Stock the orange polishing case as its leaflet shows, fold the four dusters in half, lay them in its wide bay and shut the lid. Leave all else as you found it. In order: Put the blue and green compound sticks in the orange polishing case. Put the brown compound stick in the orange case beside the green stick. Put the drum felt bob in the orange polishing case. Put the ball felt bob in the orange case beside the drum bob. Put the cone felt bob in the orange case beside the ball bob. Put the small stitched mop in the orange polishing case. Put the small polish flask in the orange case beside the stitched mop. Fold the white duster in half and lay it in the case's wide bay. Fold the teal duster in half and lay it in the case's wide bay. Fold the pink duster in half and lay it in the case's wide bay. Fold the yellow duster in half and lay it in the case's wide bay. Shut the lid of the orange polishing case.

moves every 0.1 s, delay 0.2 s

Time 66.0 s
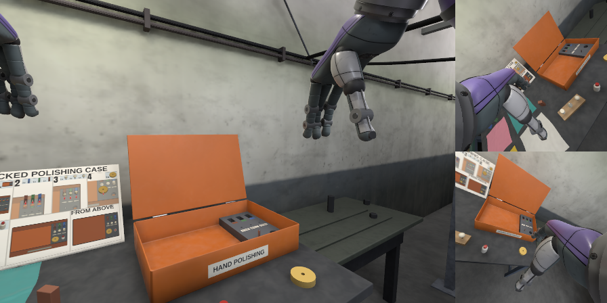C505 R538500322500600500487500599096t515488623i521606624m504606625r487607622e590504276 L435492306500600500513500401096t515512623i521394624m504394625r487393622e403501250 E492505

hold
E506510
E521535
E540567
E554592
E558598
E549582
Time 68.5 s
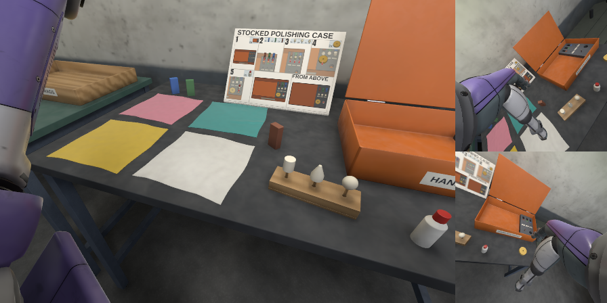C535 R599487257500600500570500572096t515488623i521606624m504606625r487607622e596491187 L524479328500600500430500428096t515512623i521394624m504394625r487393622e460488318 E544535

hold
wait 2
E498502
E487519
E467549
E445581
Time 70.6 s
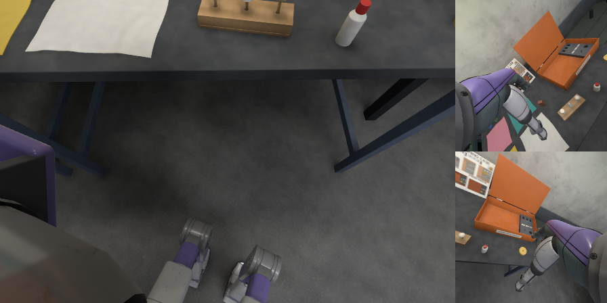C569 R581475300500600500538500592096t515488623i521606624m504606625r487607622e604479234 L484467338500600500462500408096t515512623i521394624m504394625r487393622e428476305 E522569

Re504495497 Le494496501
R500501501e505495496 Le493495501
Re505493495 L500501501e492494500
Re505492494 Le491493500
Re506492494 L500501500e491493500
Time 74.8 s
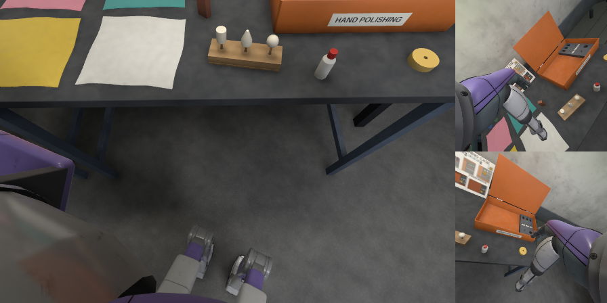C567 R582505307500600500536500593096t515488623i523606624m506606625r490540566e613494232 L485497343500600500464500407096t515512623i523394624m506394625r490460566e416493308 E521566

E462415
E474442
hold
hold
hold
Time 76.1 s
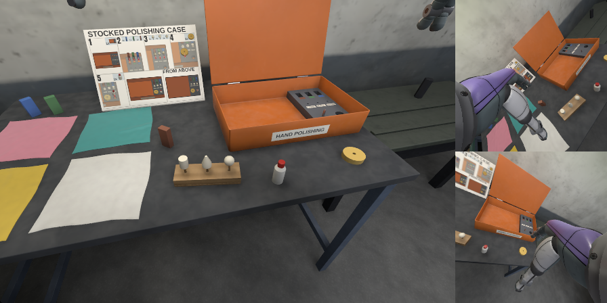C542 R567513315500600500518500598096t515488623i523606624m506606625r490540566e611503247 L464505331500600500482500402096t515512623i523394624m506394625r490460566e403502284 E510542

B506515508
R499500501 B507517510
B509520512
B510523513
B511526514
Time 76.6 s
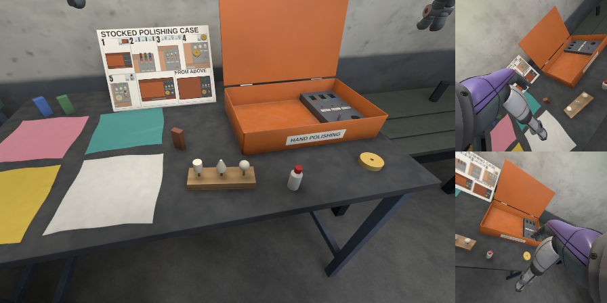C542 R567513315500600500518500598096t515488623i523606624m506606625r490540566e611503248 L464505331500600500482500402096t515512623i523394624m506394625r490460566e403502284 E510542

B512528516
B513530517
B514532518
B515534519
B515536520
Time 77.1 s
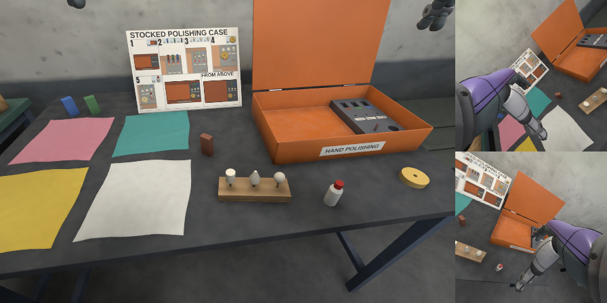C542 R567513315500600500518500598096t515488623i523606624m506606625r490540566e611503247 L464505331500600500482500402096t515512623i523394624m506394625r490460566e403502284 E510542

B516538521
B516538522
B516539522
B516539522
B517539522
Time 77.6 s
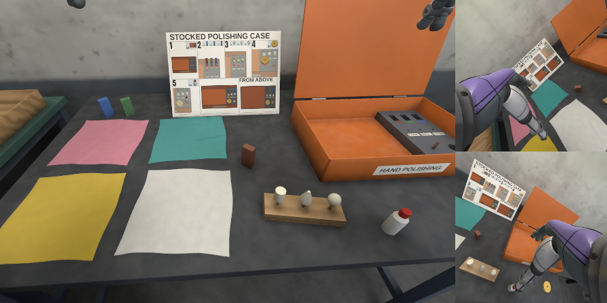C542 R567513315500600500518500598096t515488623i523606624m506606625r490540566e612503247 L464506331500600500482500402096t515512623i523394624m506394625r490460566e404502284 E510542

B517539522
B516539521
B516538521
B515536520
B515536520
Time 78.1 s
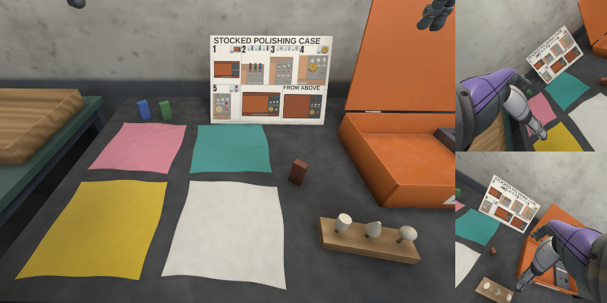C542 R567513315500600500518500598096t515488623i523606624m506606625r490540566e612503247 L464506331500600500482500402096t515512623i523394624m506394625r490460566e404502284 E510542

B514533519
B514531518
B513530517
B511527515
B511525514
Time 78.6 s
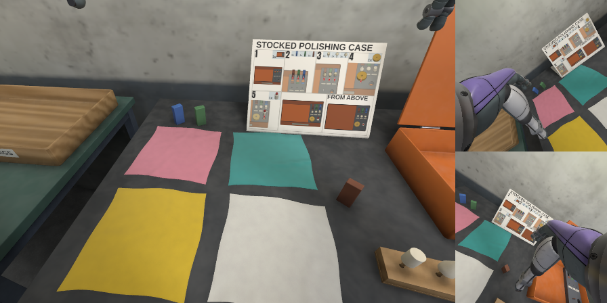C542 R567513315500600500518500598096t515488623i523606624m506606625r490540566e612503247 L464506331500600500482500402096t515512623i523394624m506394625r490460566e404502284 E510542

B510522512
B508520511
B507516509
B506513507
B504510506
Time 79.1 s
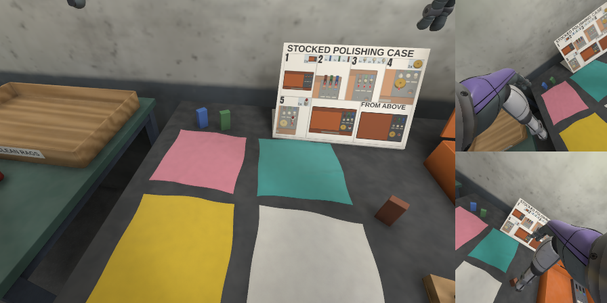C542 R567513315500600500518500598096t515488623i523606624m506606625r490540566e612503247 L464506331500600500482500402096t515512623i523394624m506394625r490460566e404502284 E510542

B503507504
hold
hold
hold
hold
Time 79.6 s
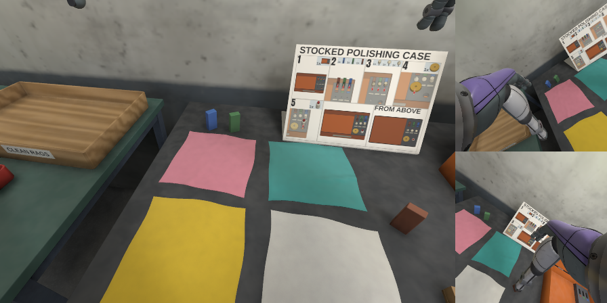C542 R567513315500600500518500598096t515488623i523606624m506606625r490540566e612503247 L464506331500600500482500402096t515512623i523394624m506394625r490460566e404502284 E510542

hold
hold
hold
hold
B505500502
B518501508
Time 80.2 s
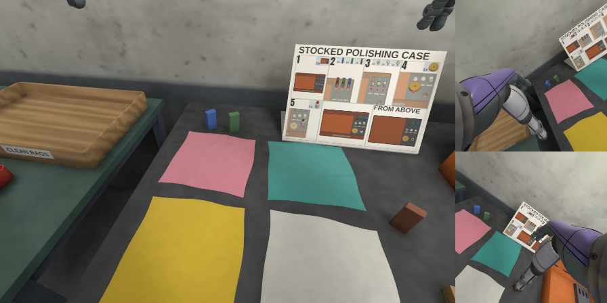C542 R567513315500600500518500598096t515488623i523606624m506606625r490540566e612503247 L464506331500600500482500402096t515512623i523394624m506394625r490460566e404502284 E510542

B534503516
B546505521
B548505522
B541504519
B526502512
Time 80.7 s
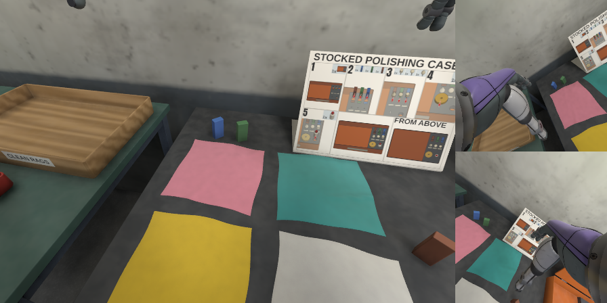C542 R567513315500600500518500598096t515488623i523606624m506606625r490540566e612503246 L464506331500600500482500402096t515512623i523394624m506394625r490460566e404501283 E510542

hold
hold
hold
hold
hold
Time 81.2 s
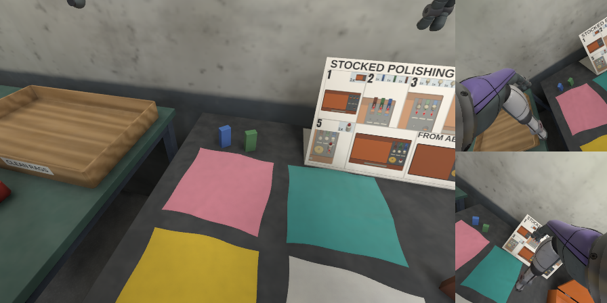C542 R567513315500600500518500598096t515488623i523606624m506606625r490540566e612503248 L464505331500600500482500402096t515512623i523394624m506394625r490460566e404502285 E510542

hold
hold
L504508505501503500500t500499500i500503501m500501500
L508519512501505499500t500494501i500510501m500507500
L511526517501508499500t500488501i500514501m500512500
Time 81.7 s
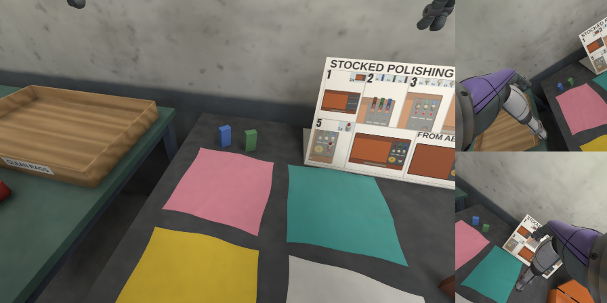C542 R567513315500600500518500598096t515488623i523606624m506606625r490540566e612503248 L465507332500600501481501402096t515512623i523395625m506394625r490460566e404502285 E510542

L513530520502511498500t500485501i501512500m500512500
L514532521503512498500t500488500i501511500m500512500
L514533522503512498500t500489500i500504500m500512500
L515534523502512498500t500494500i500504500m500505500
L516535523502512498500t500499500i500499500e502516506
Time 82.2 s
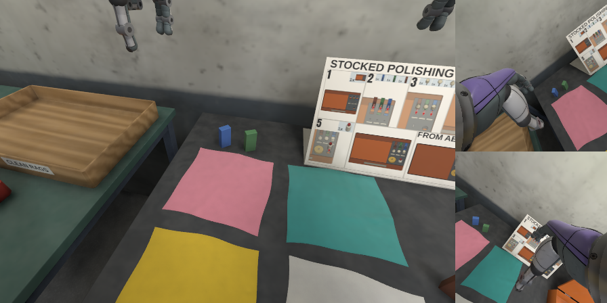C542 R567513315500600500518500598096t515488623i523606624m506606625r490540566e612503247 L472523343503600503462504408065t515493624i524414626m506413625r490460566e403512288 E510542

L515534523503512498500t500493500i500504500m500502500r500500499
L515535523503512498500t500499500i500502500r500499500
L515535523503511498500t500495500i500503500m500503500r500500499
L516535523503512498500t500502500i500501500m500501500r500500501
L515534523503512498500
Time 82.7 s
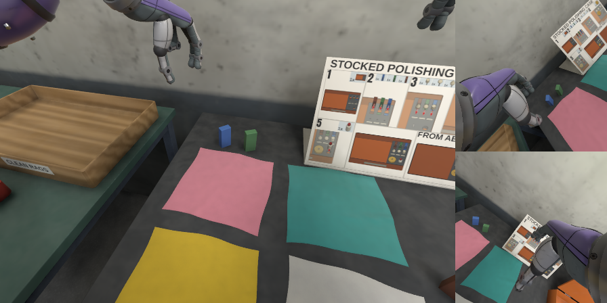C542 R567513314500600500518500598096t515488623i523606624m506606625r490540566e612503247 L481542356507600506442509419056t515488624i524417626m506417625r490459566e406522292 E510542

L515533522502511497500
L515535523502512497500e515518510
L515536523503512498500e517517510
L515535523503512498500e520517511
L515534522503511498500
